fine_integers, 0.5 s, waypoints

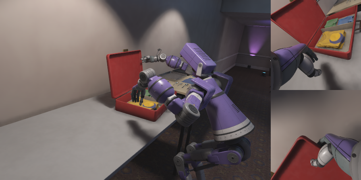R 782 -47 324, 17 98 -10, 96 -19 -21, 40, tips 15 23 123, 21 77 125, 4 80 125, -12 81 122. L 326 465 168, 0 0 -100, -91 41 0, 35, tips 15 -22 124, 21 -71 125, 4 -72 125, -13 -72 122. Base. Camera -375 1321 604, 62 -72 -31, -74 -67 9
78225,-4672,32360,-15006,-10099,-11306,4042,1538,2298,12341,2067,7710,12518,412,7971,12509,-1249,8091,12198,32576,46513,16770,17028,-26380,41,3451,1513,-2203,12423,2077,-7143,12543,428,-7164,12508,-1261,-7169,12158,0,0,0

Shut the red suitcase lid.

76356,-5296,32760,-14049,-10648,-11669,5082,1489,1384,12442,2068,7967,12559,410,7986,12557,-1252,8035,12196,32501,46553,16866,17029,-26380,37,3500,1510,-2277,12430,2074,-7139,12544,414,-7227,12503,-1258,-7174,12155,7,7,2
